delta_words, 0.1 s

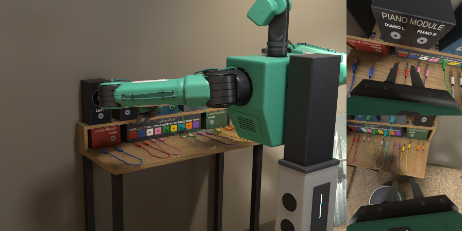R 435 349 2165, -38 88 27, 59 0 81, 37. L -143 506 2105, -37 76 53, 83 1 56, 34. Base. Camera 632, 0 22 97, 100 -1 0

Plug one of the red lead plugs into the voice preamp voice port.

R right 0 L left 16 down 31 near 12 tipaway 0 B500500500
